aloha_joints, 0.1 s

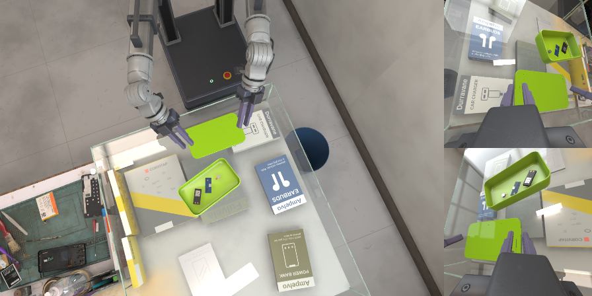R joints 20 87 87 30 -68 -15, 711 -298 34, 52 31 -80, -8 -91 -40, 19. L joints -19 80 96 12 -55 26, 712 -101 34, 49 -35 -80, 7 -90 44, 18. Torso joints 650. Camera 998 -280 1013, -23 8 -97, 36 93 0
[-0.330, 0.080, 0.096, 0.215, -0.957, 0.452, 0.22, 0.356, 0.087, 0.087, 0.530, -1.181, -0.265, 0.24, 0.650]

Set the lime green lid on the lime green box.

[-0.340, 0.088, 0.104, 0.171, -1.022, 0.481, 0.22, 0.333, 0.091, 0.091, 0.455, -1.209, -0.220, 0.24, 0.650]
